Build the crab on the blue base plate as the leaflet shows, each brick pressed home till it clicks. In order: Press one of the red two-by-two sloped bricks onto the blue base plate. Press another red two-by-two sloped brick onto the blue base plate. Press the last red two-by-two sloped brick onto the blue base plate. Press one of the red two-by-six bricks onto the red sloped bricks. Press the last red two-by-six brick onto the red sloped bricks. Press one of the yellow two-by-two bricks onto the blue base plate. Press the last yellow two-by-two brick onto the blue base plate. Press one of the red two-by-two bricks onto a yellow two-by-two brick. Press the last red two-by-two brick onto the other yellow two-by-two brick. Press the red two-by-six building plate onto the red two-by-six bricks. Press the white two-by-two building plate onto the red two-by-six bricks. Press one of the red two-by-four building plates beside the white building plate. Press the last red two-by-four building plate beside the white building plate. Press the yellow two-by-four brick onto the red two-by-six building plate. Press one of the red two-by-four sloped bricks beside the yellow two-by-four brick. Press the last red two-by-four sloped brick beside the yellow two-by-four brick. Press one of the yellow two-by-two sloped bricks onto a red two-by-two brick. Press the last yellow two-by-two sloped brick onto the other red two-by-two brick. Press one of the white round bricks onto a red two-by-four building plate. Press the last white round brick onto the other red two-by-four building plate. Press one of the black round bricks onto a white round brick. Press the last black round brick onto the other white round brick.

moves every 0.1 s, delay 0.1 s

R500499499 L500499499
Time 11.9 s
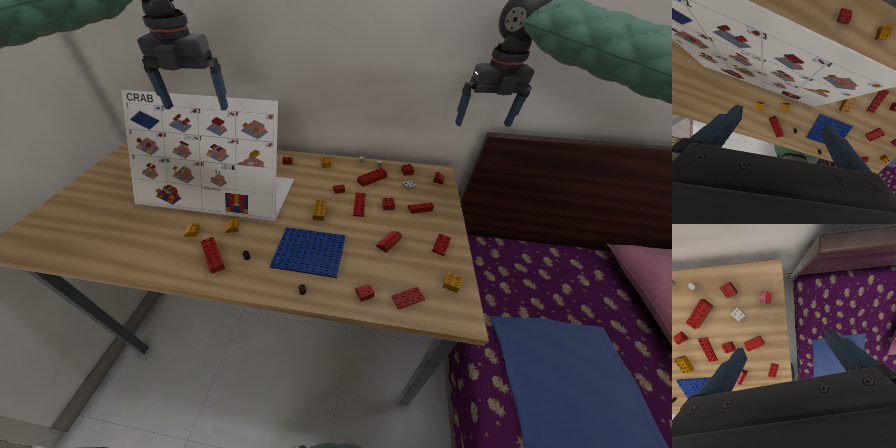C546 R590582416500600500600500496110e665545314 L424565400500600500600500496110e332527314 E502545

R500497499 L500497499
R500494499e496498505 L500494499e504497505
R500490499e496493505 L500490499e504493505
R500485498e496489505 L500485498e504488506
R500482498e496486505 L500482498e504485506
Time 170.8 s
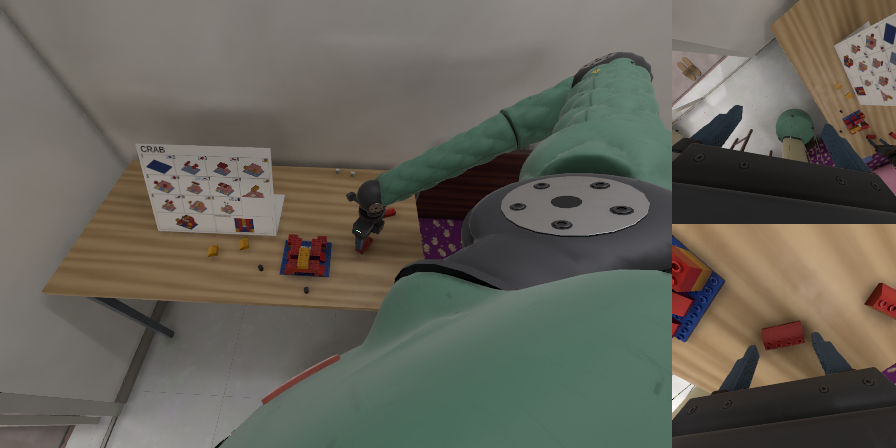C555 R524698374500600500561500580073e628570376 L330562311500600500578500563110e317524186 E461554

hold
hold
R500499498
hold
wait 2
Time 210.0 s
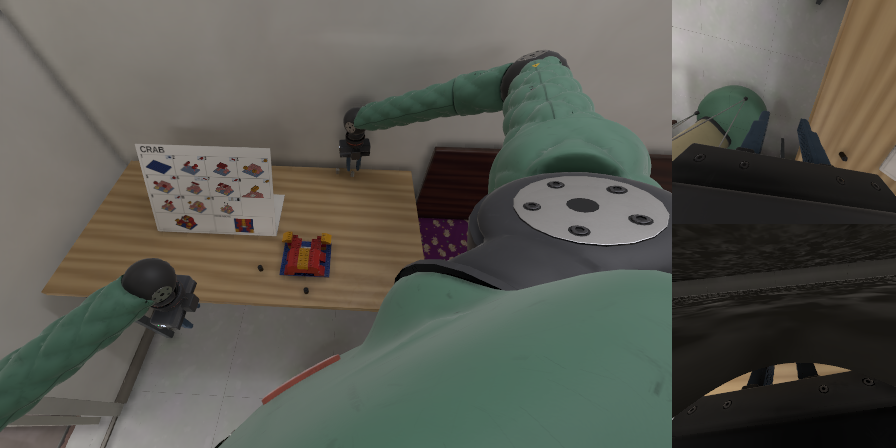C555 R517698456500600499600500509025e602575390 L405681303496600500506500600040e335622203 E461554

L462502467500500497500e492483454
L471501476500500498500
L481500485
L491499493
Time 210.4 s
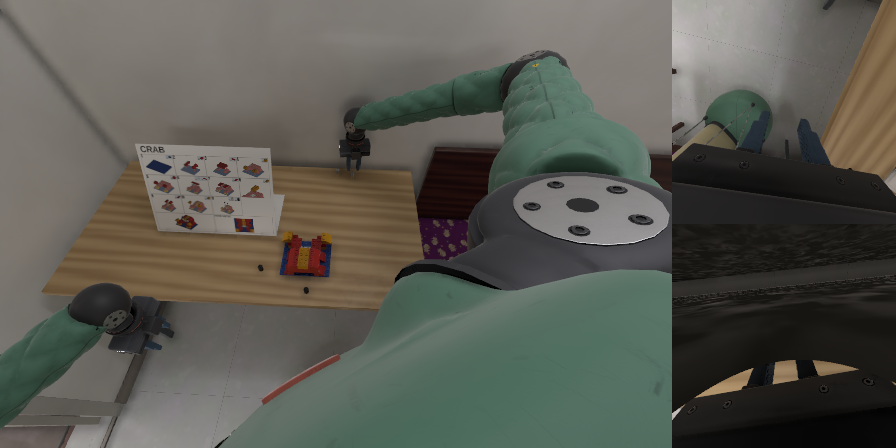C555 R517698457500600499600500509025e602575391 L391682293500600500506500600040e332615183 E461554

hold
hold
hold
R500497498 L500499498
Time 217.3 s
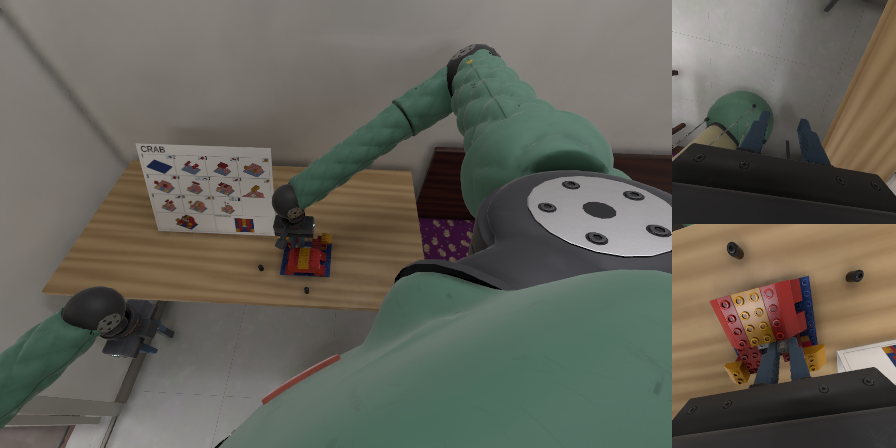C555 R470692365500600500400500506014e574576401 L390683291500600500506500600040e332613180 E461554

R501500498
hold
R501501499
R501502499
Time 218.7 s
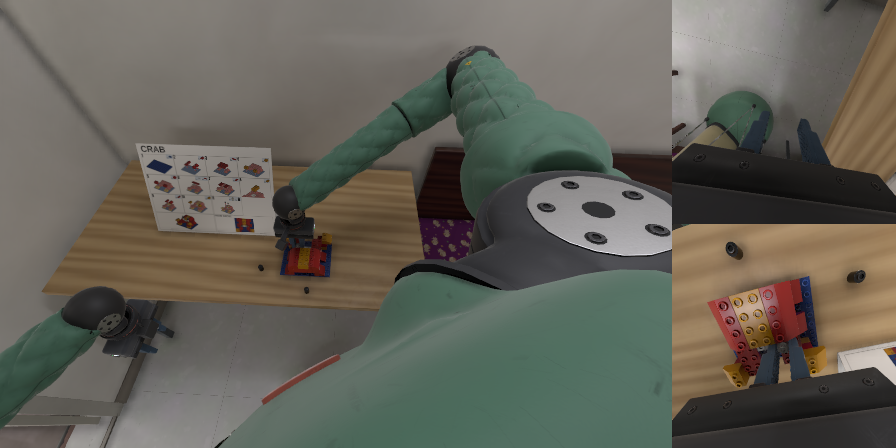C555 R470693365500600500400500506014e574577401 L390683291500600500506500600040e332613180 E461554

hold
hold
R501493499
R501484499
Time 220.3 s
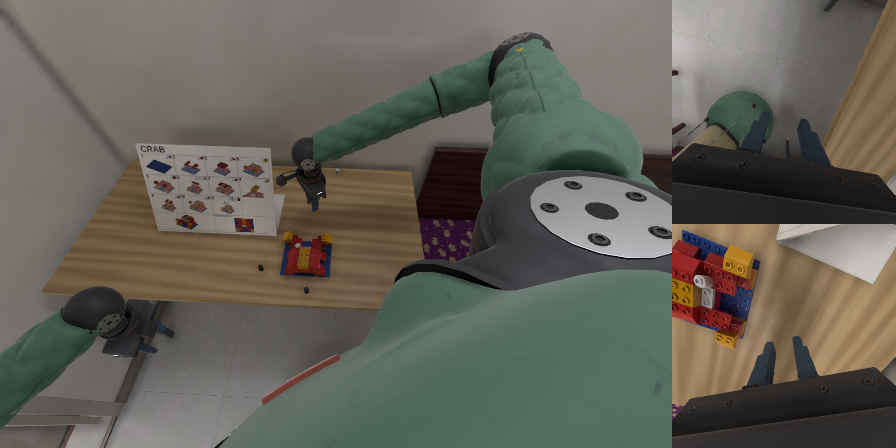C555 R481682399500600500457500590025e593569396 L390682291500600500506500600040e331613180 E461554

R513507538500535500500
R514507540500536500500
R513507537501535500500
R513508538501535500500
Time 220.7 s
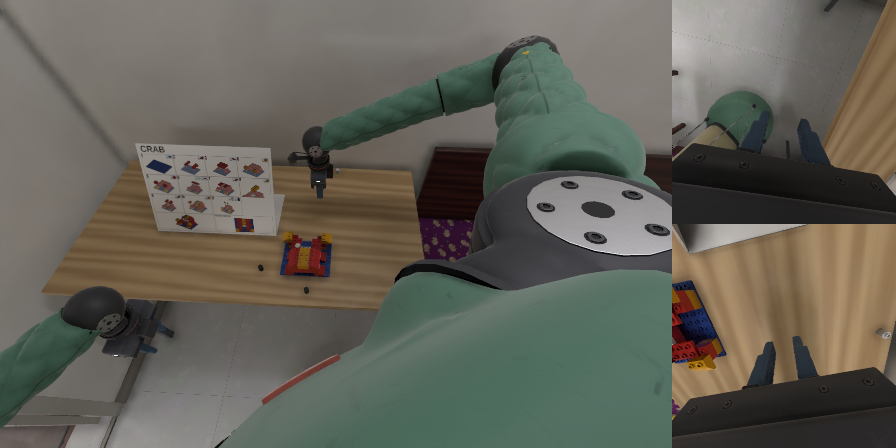C555 R487686415500600499508501600025e596570394 L390682291500600500506500600040e331613180 E461554

R513508538500535500500e493505502
R514508539500536500500e490506503
R512508538501535500500e490506503
R513509538501535500500
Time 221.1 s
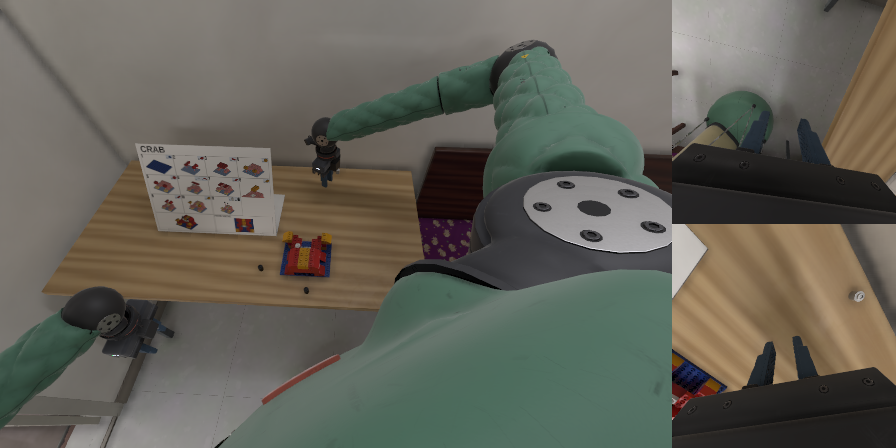C555 R492690432500600499557501582025e596572394 L390683291500600500506500600040e331613180 E461554

R513508537500535500500
R514508538500535499500
R513508538501535499500
R512508536501533500500e482509505
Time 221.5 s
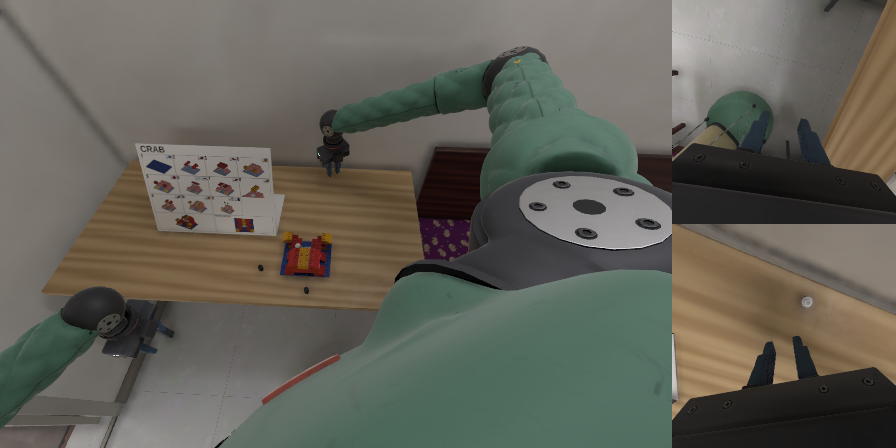C555 R498695449500600499590500544025e594575394 L390682291500600500506500600040e331613180 E461554

R510506529501527500500
R507503520501518500500
R504501510501510500500
R501499503
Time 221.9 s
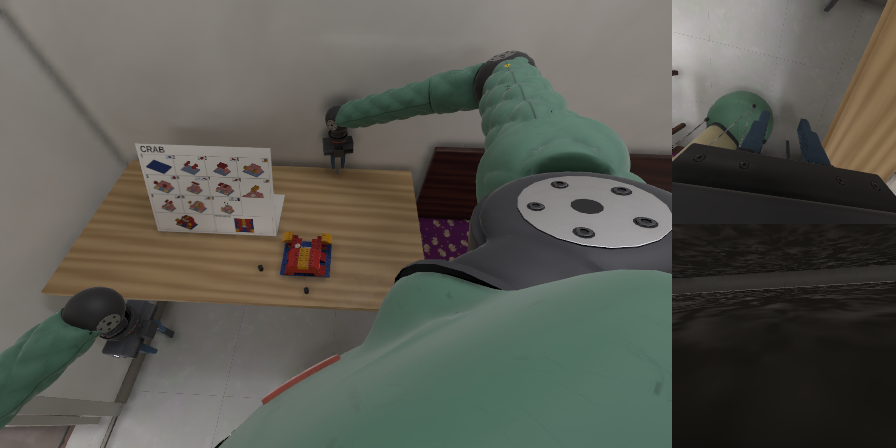C555 R502698460500600500599500511025e590577395 L390683291500600500506500600040e331613180 E461554

R500498499500501500500
hold
hold
R499508499
R499516499
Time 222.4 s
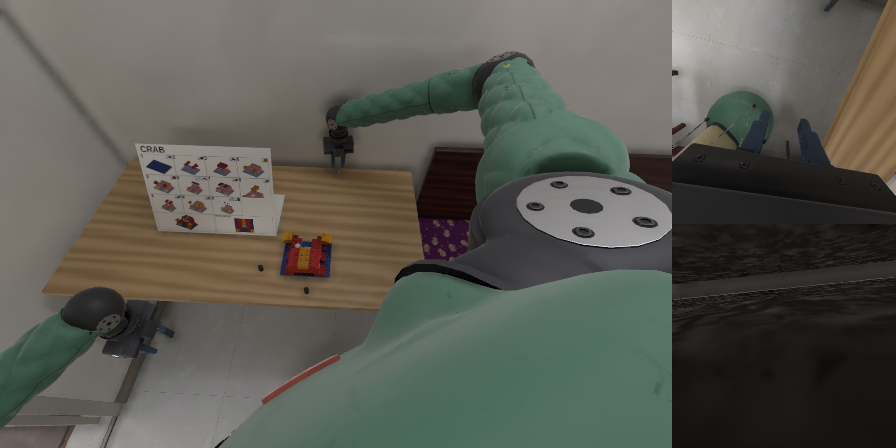C555 R502698460500600499600500508025e590578395 L390683291500600500506500600040e331613180 E461554

R499519498
R500515499
R501508498
R500501498
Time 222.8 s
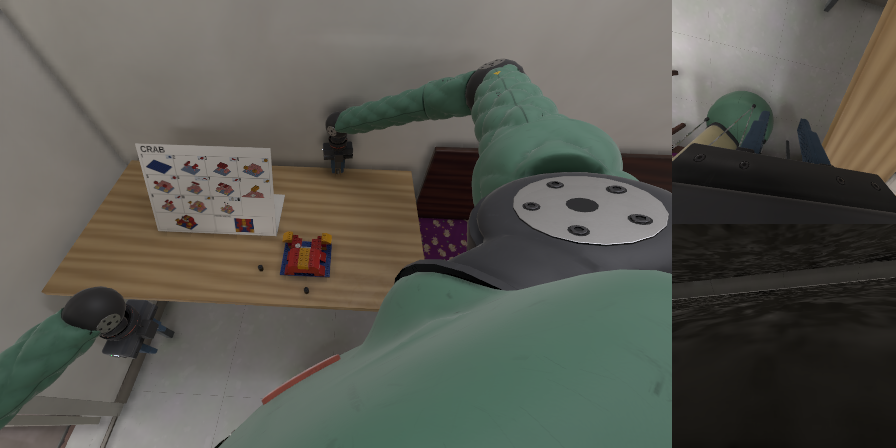C555 R502705460500600499600500509025e587582395 L390683291500600500506500600040e331613180 E461554

hold
hold
hold
hold
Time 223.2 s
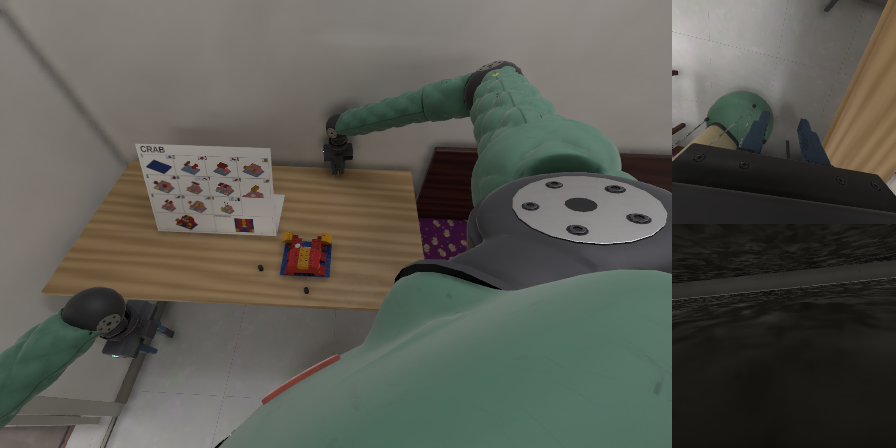C555 R502706460500600500600500509025e587582395 L390683291500600500506500600040e331613180 E461554

hold
hold
R500497498
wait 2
R499498499
R499498499500500500475
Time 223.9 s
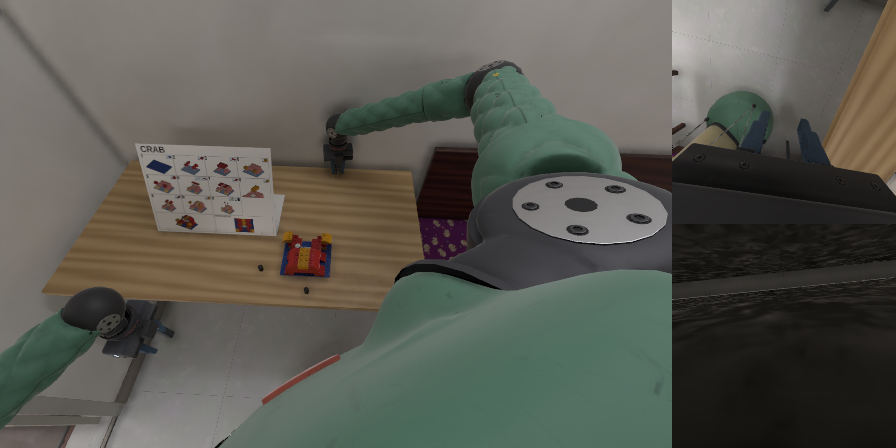C555 R502706460500600500600500509025e587582395 L390682291500600500506500600040e331613180 E461554

hold
hold
hold
R500494496501498500500
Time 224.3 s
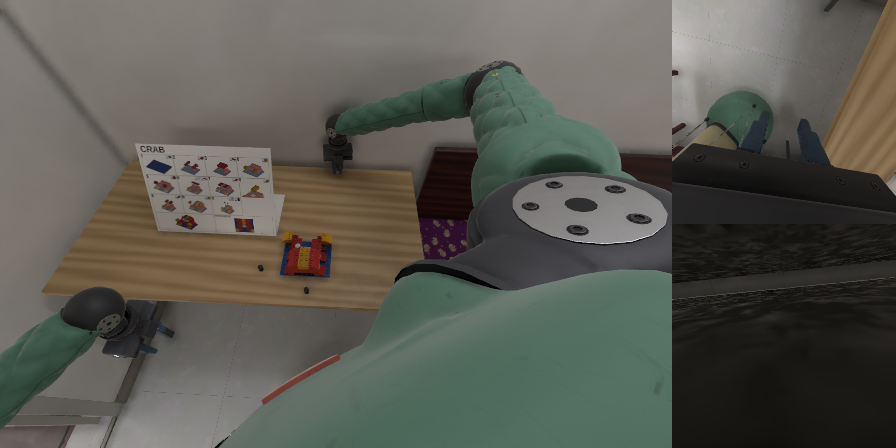C555 R501706460500600499600500509014e587582395 L390683291500600500506500600040e331613180 E461554

R499488491501493500500
R496483481500484500500e503492501
R494481470500474500500e505490501
R493482462500467500500e508491499
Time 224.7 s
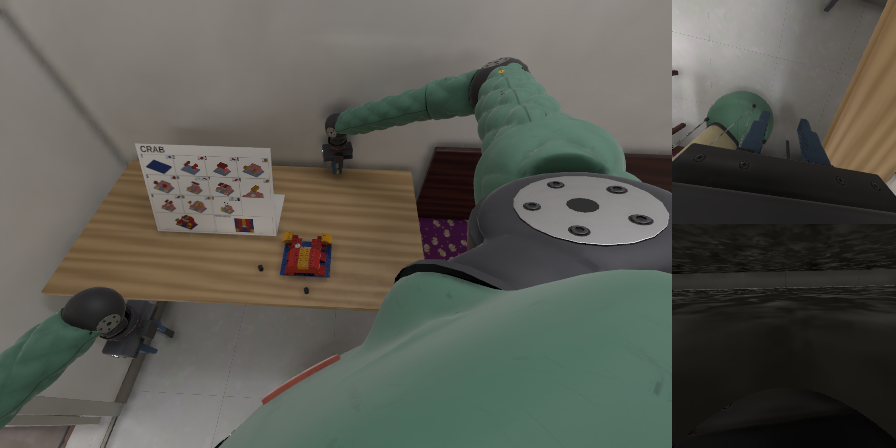C555 R501702456500600500598500520014e589579395 L390682291500600500506500600040e331613180 E461554

R492485460499465500500e506493499
R492487459499464500500
R492488460500465500500
R492490459500464500500
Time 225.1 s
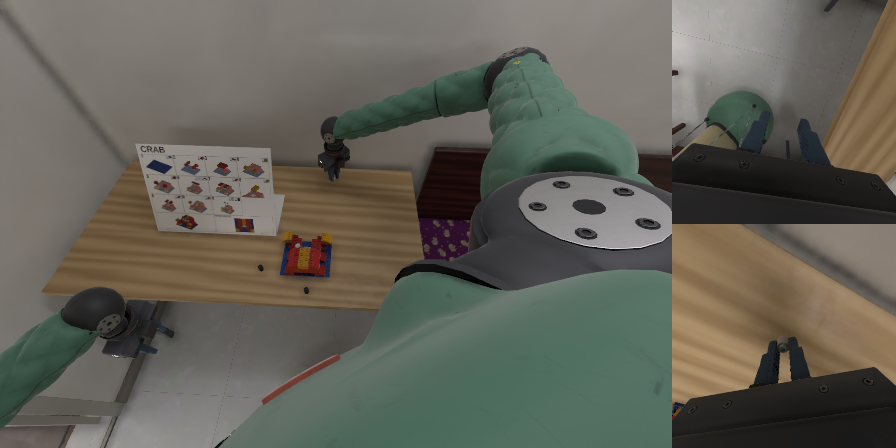C555 R497697441500600500577500564014e595575394 L390683291500600500506500600040e331613180 E461554

R492491460500464500500
R491491459500464499500e497497502
R492491459500465499500e495496503
R492491459499465500500e496498502
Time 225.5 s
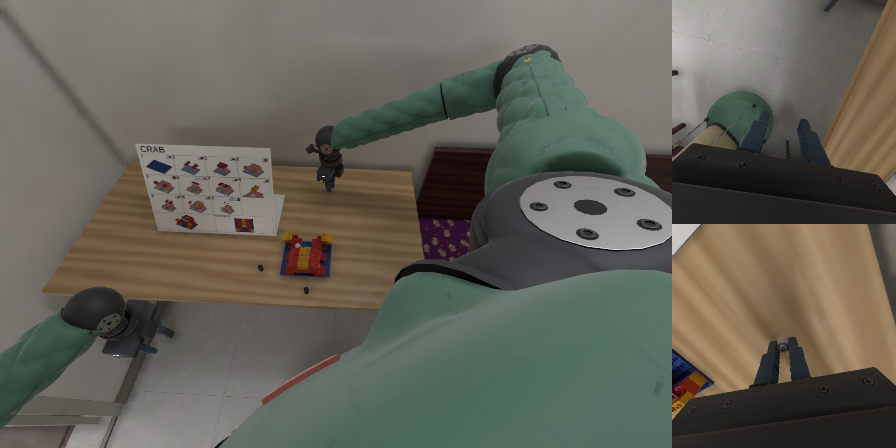C555 R494693424500600501534499594014e598573393 L390682291500600500506500600040e331613180 E461554

R492492461499465500500e496499502
R493493460500465500500e493499503
R492494460500465500500
R492493460500465500500
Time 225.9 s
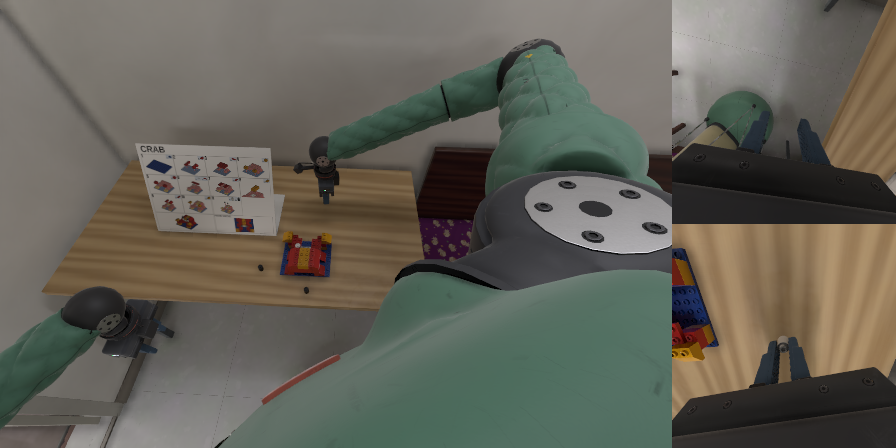C555 R490690408500600500483500599014e599571393 L390682291500600500506500600040e331613180 E461554

R492494460500465500500
R491495459500464500500
R491495460500465500500e486500506
R492496459500464500500e483499507
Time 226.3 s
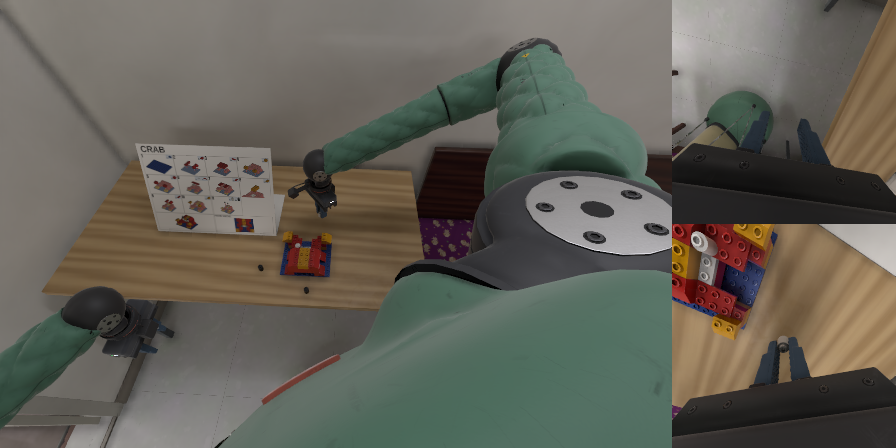C555 R487689391500600501436499577014e597571394 L390682291500600500506500600040e331613180 E461554

R492497460499465500500
R492498461500466499500
R492499463500468500500
R494501469500473500500
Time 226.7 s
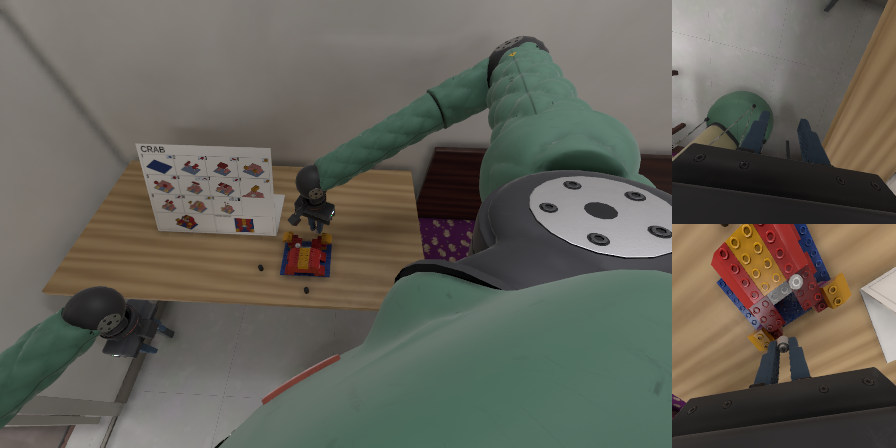C555 R484688375500600500406500535014e592571396 L390683291500600500506500600040e331613181 E461554

R496504478500481500500
R498504487500490500500
R500501495499496500500
R500499499
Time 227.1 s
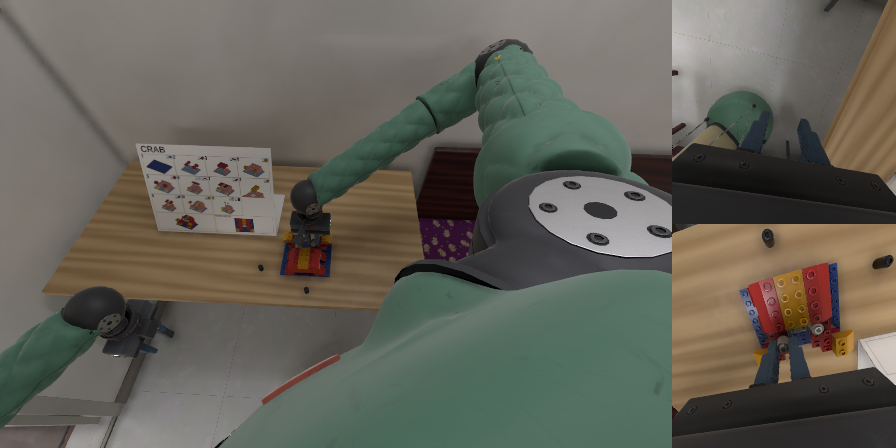C555 R482690365500600500400500506014e587573398 L390683291500600500506500600040e331613181 E461554

hold
hold
hold
R501503497
R501507495e491504502
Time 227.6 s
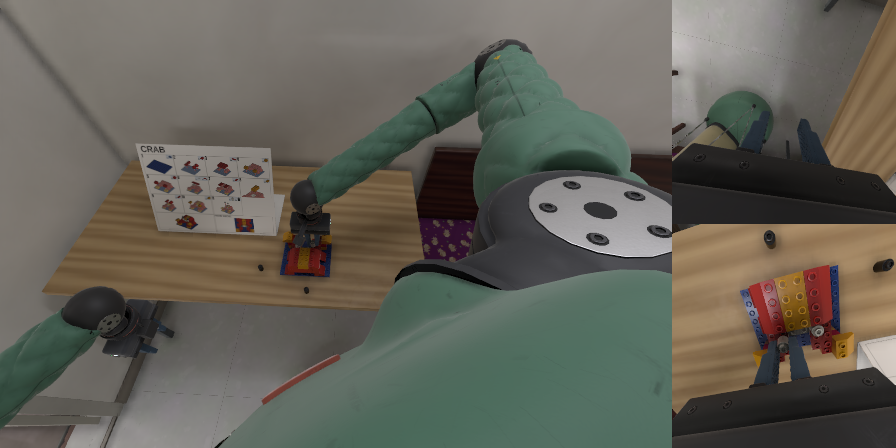C555 R482690365500600499400500505014e587573398 L390683291500600500506500600040e331613181 E461554

R500506495501500500500e490502503
R498502498e492503502
R499500498e494501502
Re496502501
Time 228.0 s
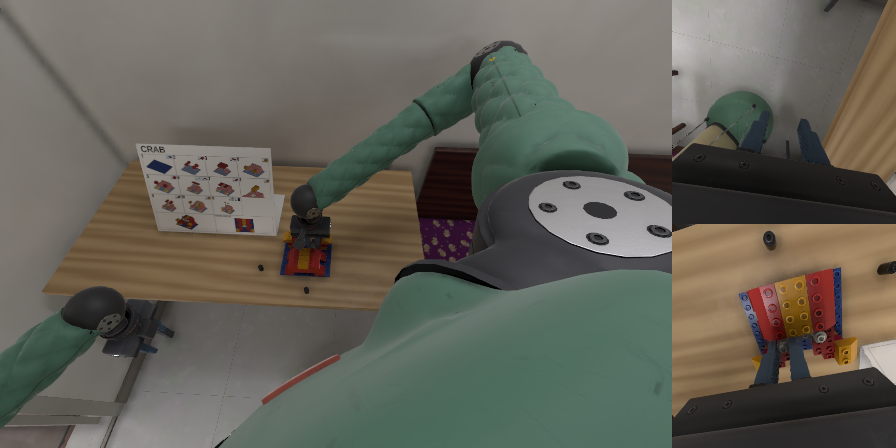C555 R481692364500600500400500505014e585574398 L390683291500600500506500600040e331613181 E461554

R502499497
hold
R501500499
R500502499
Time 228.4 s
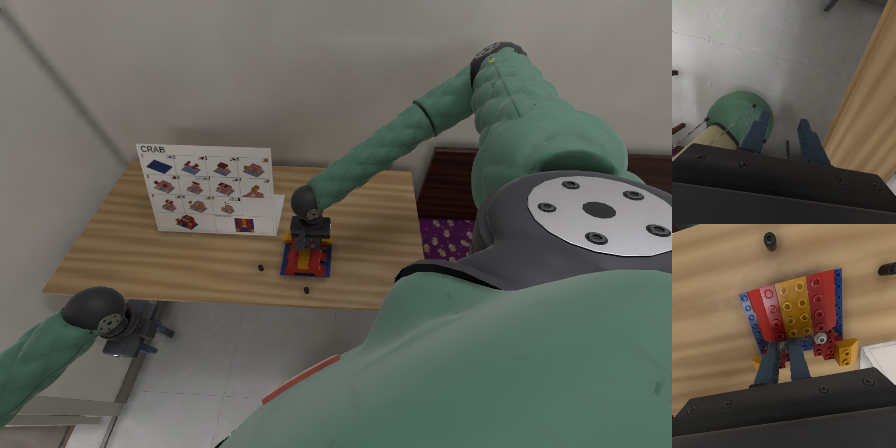C555 R482692364500600500400500505014e585574398 L390683291500600500506500600040e331613181 E461554

R500503499
R500504499
hold
hold
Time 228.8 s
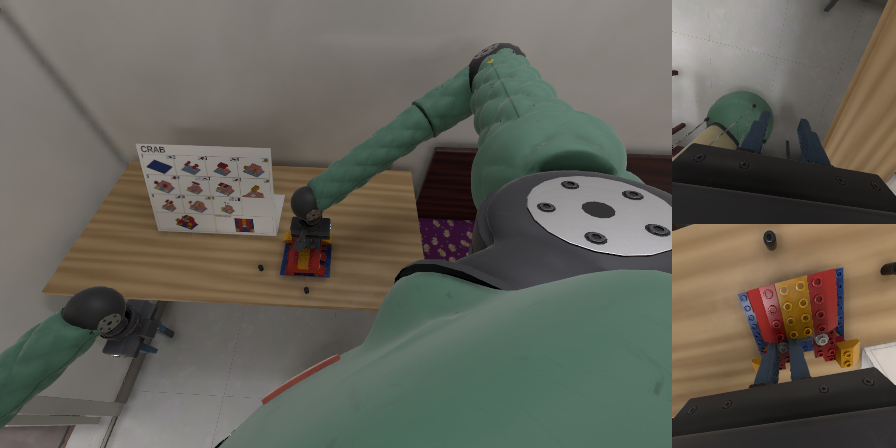C555 R482693364500600500400500505014e585575398 L390683292500600500506500600040e331613181 E461554

R500500499
R500498499
hold
hold
R500498499500500500511
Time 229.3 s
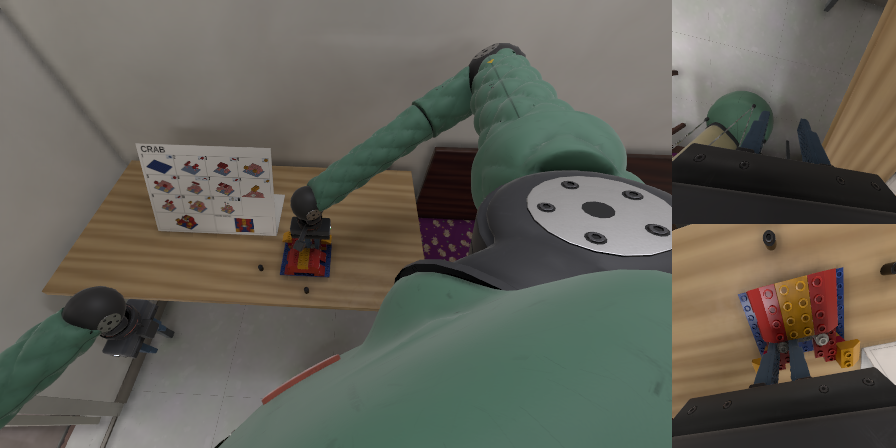C555 R482693364500600500400500505014e585575398 L390683291500600500506500600040e331613181 E461554

hold
hold
hold
R501498499
R501491499
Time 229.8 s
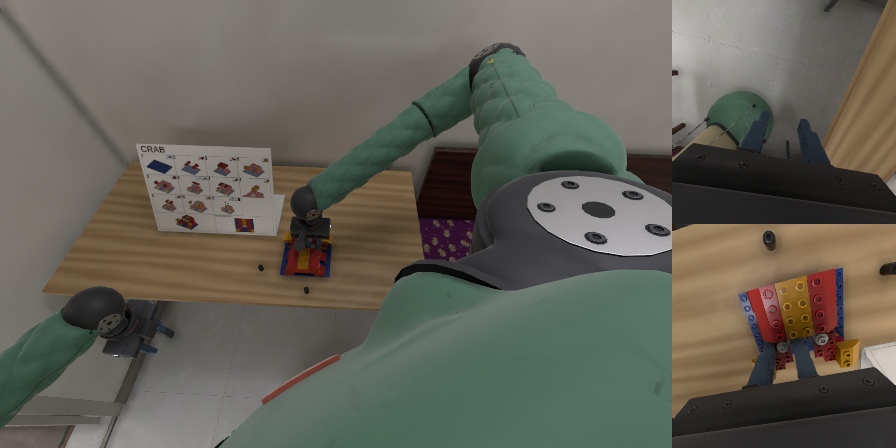C555 R481693364500600500400500505025e585575398 L390683291500600500506500600040e331613181 E461554

R500481498
R499470493
R498464485500498500500
R496478471500496500500e488497504
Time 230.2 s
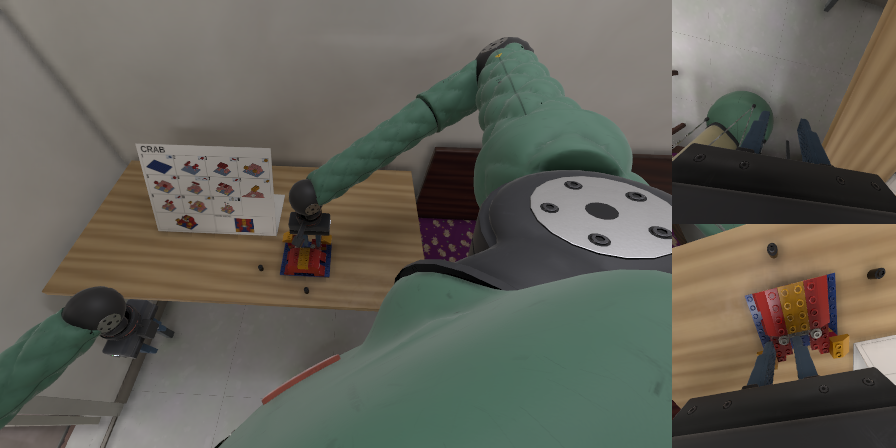C555 R481684362500600500400500505025e587572398 L390683291500600500506500600040e331613180 E461554

R494498457500495500500e473507507
R492512451500494500500e466518507
R492519452500494500500
R494527458500495500500
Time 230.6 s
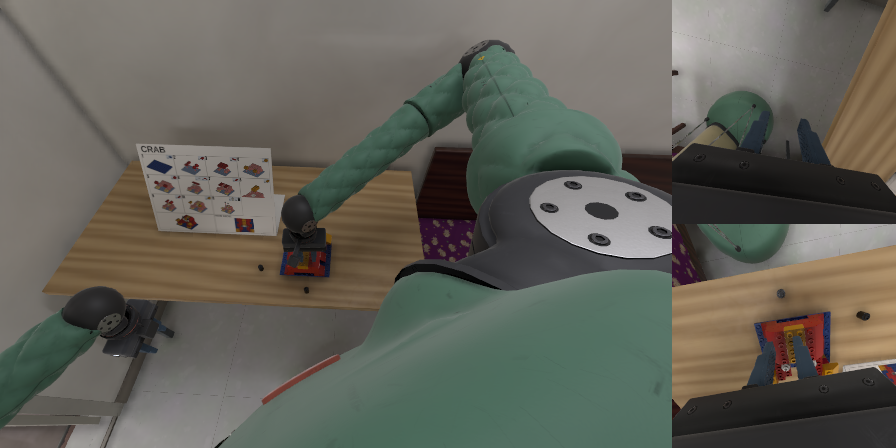C555 R479684345500600500400500497025e580574400 L390683292500600500506500600040e331613181 E461554

R496530465500495500500
R498525479
R499519489
R501510496
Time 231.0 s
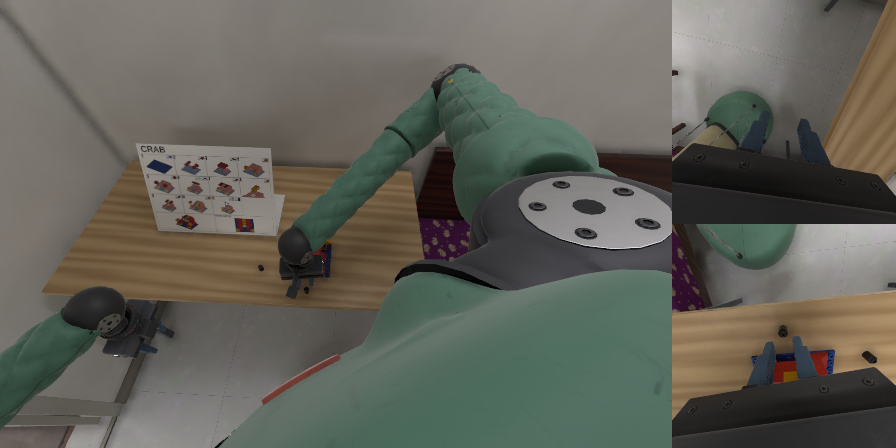C555 R477696333500600500400500492025e569585400 L390683291500600500506500600040e332613181 E461554

hold
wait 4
R501499500
hold
hold
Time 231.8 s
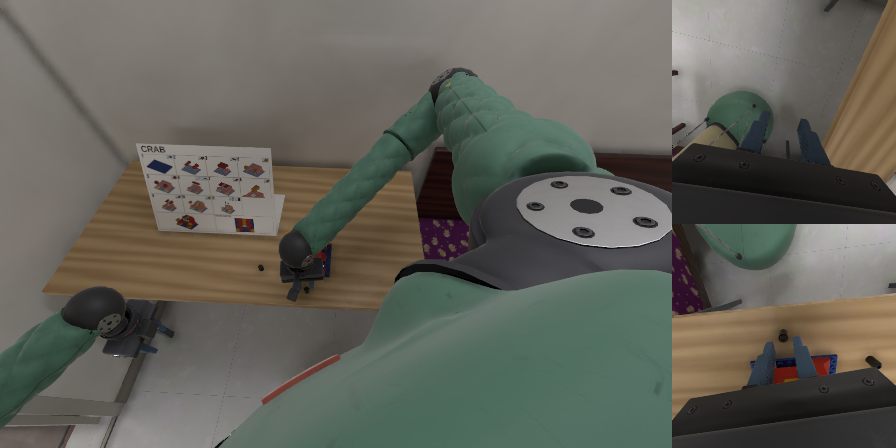C555 R477698333500600500400500492025e568587399 L390683291500600500506500600040e332613181 E461554

hold
R501509499
R501518499
R501520499
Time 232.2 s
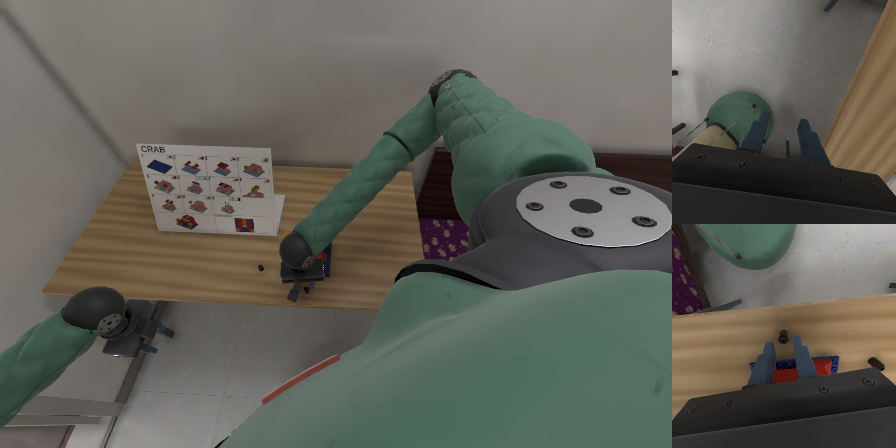C555 R477700333500600500400500492025e568588399 L390683292500600500506500600040e332613181 E461554

R501516500
R501509500
hold
hold
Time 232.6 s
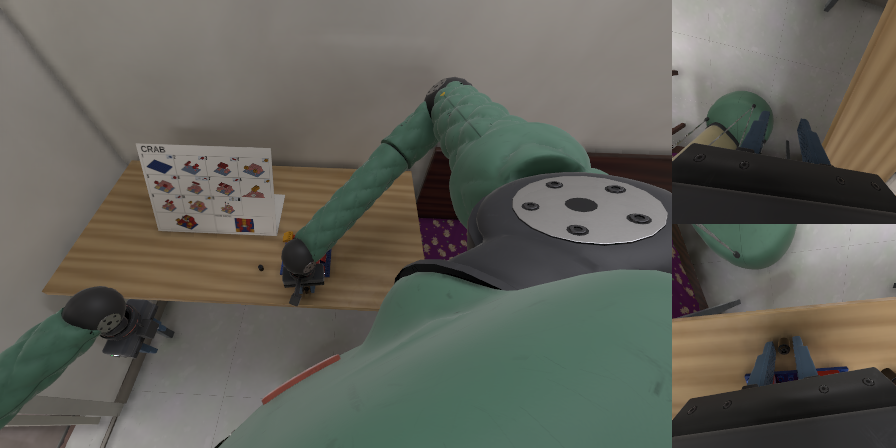C555 R477706333500600500400500492025e567592398 L390683291500600500506500600040e332613181 E461554

hold
R501499499500499500475
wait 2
R500498500
hold
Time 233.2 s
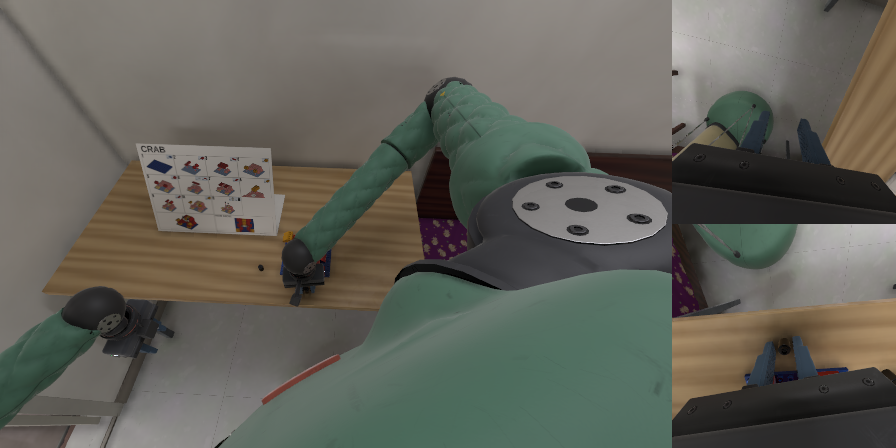C555 R477706333500600500400500491025e567592398 L390683291500600500506500600040e332613181 E461554

hold
hold
hold
R501495499
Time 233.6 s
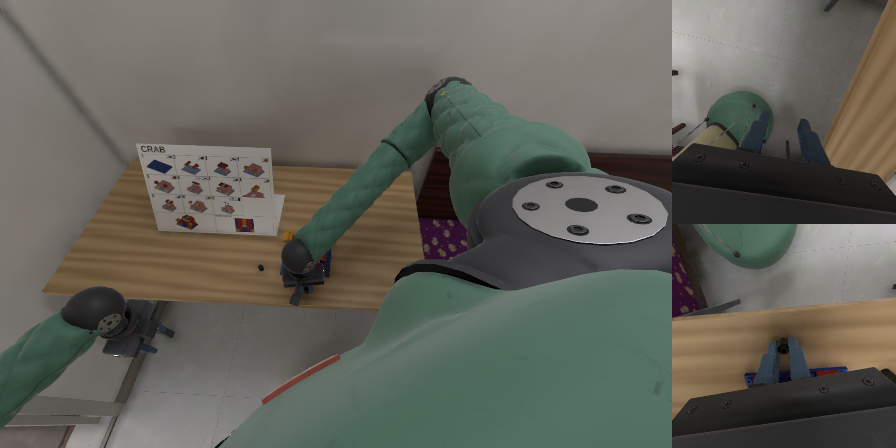C555 R477706333500600500400500491014e567592398 L390683291500600500506500600040e332613181 E461554

R501486500e499491503
R501474505500501500500e504482505
R502462511500502500500e512475505
R503456519500503500500e521470505
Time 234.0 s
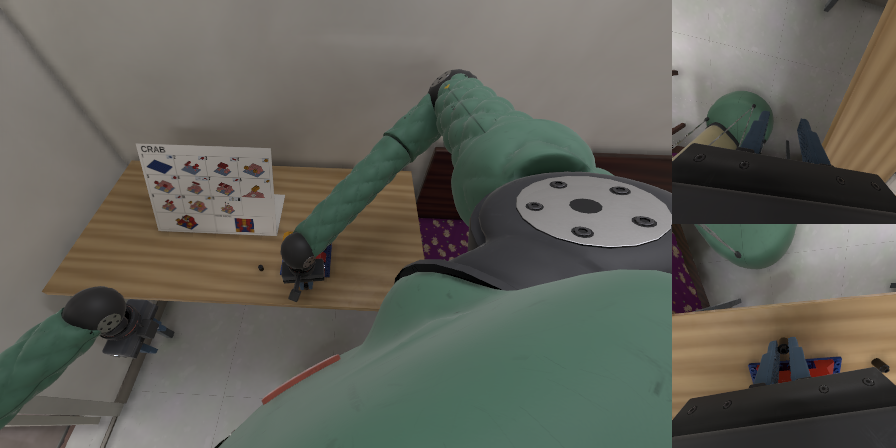C555 R477699335500600500400500492014e568588399 L390683291500600500506500600040e332613181 E461554

R505457528500504500500e523467503
R506464535500505500500e526470500
R506470542500505500500
R507484543500506500500
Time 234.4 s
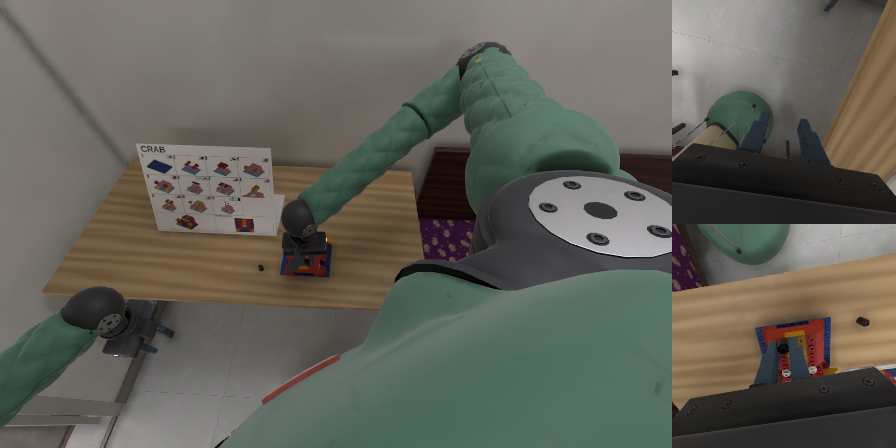C555 R479682347500600500400500498014e579575400 L390683292500600500506500600040e332614181 E461554

R507499541500506499500
R505510533500504500500
R503514518501502500500
R501511506501501500500
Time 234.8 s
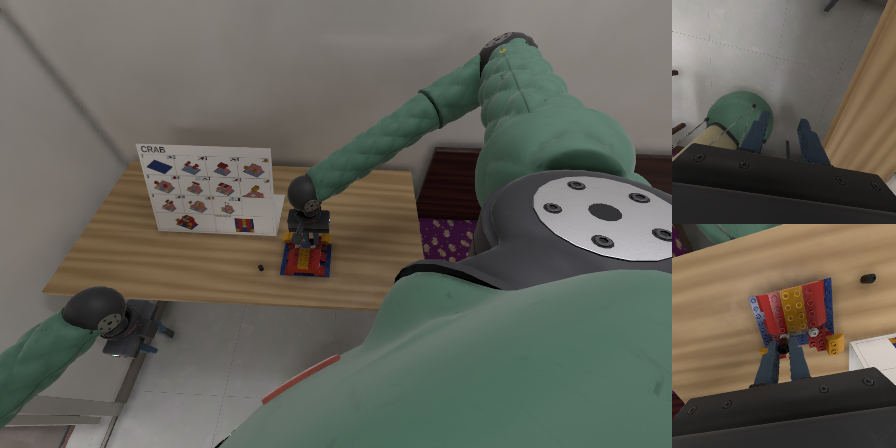C555 R481683363500600499400500505014e588570398 L390683291500600500506500600040e331613181 E461554

R500504500
hold
hold
hold
R500504498
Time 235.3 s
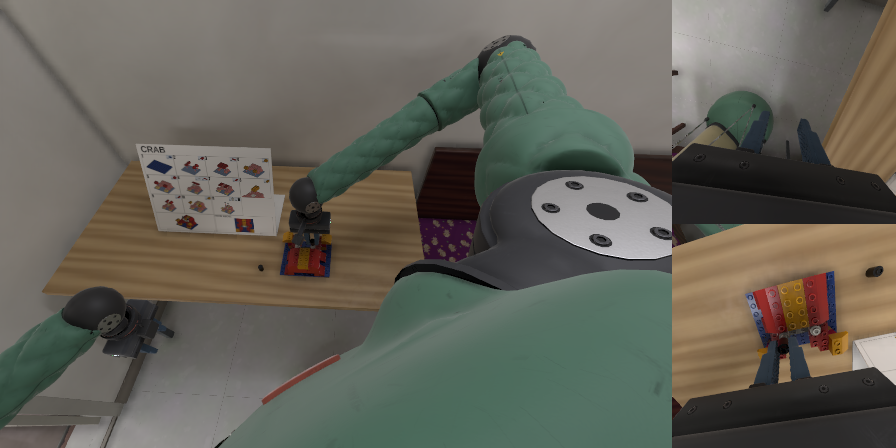C555 R482685364500600500400500506014e588571398 L390683291500600500506500600040e331613181 E461554

R499508498
R499506498
R500501498
hold
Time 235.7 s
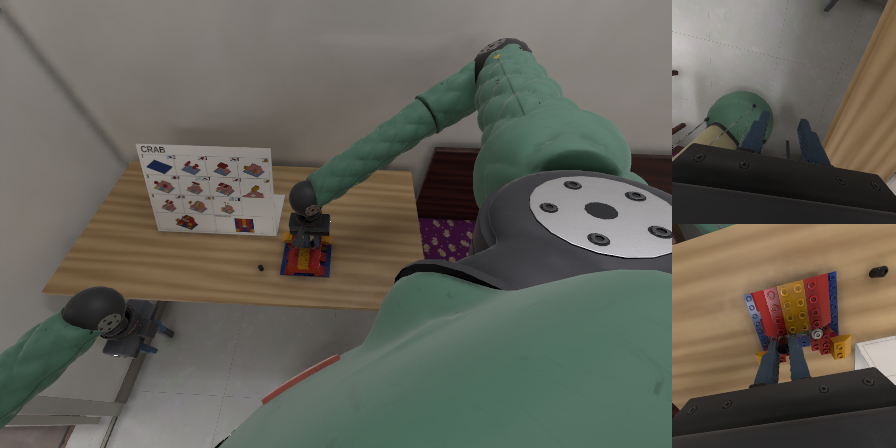C555 R481688363500600500400500506014e587573398 L390683291500600500506500600040e331613181 E461554

R502499498
R502500499
R501500500
R500501500
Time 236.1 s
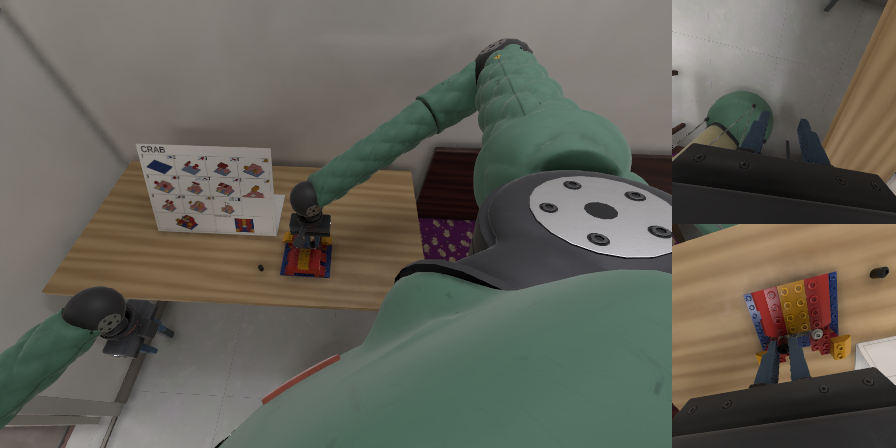C555 R482688363500600500400500506014e587573398 L390683291500600500506500600040e331613181 E461554

R499503500
R499504500
R500503500
R500503499
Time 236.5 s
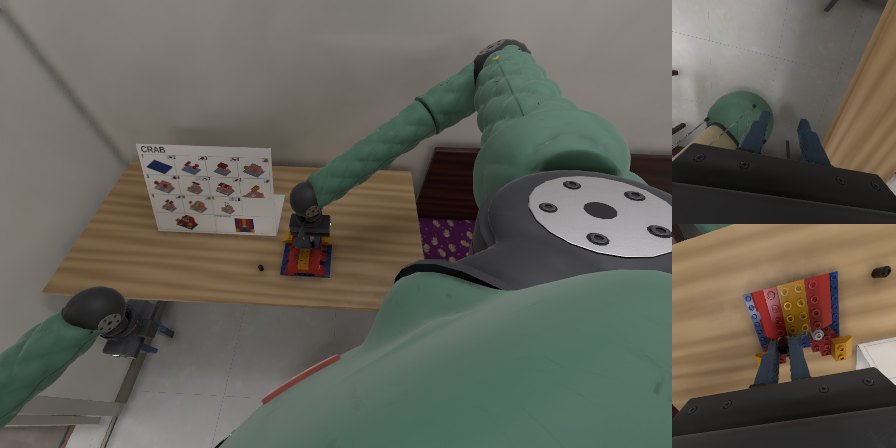C555 R481689363500600500400500506014e586573398 L390683292500600500506500600040e331614181 E461554

hold
R500502499
R500500499
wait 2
R500500499500500500511
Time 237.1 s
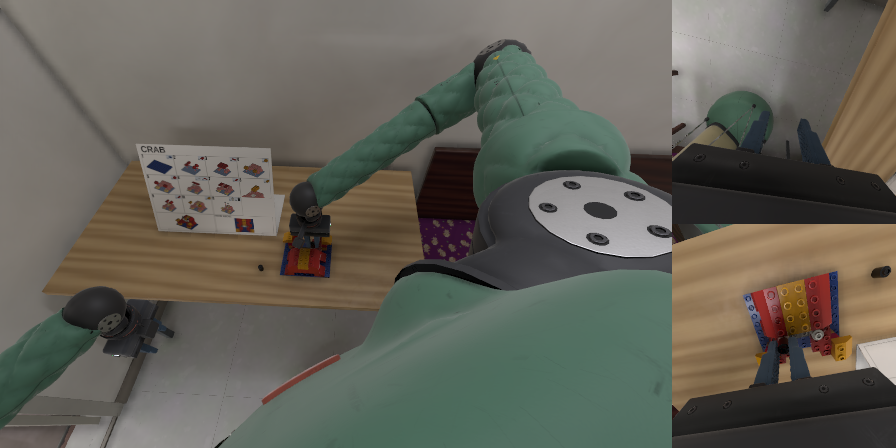C555 R482689363500600500400500506014e586573398 L390683292500600500506500600040e331614181 E461554

hold
hold
hold
R500493499
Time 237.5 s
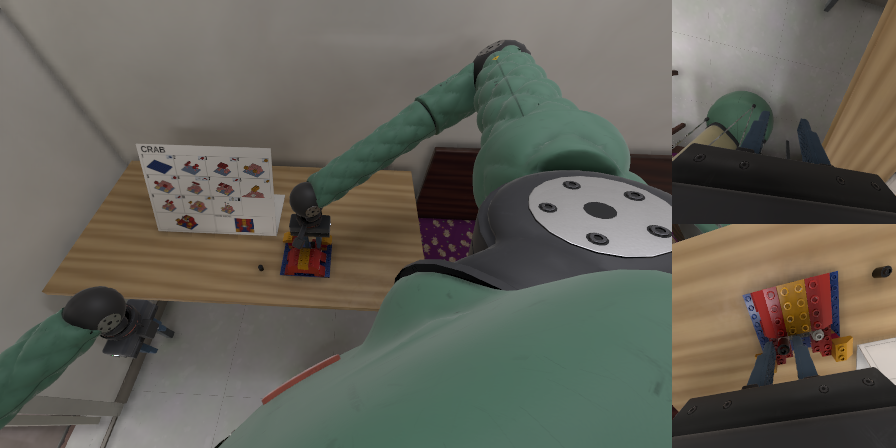C555 R482689363500600500400500506025e586573398 L390683291500600500506500600040e331613181 E461554

R500485499e499492502
R497474499e499487503
R493465497e498487503
R482472494500498500500e483493506
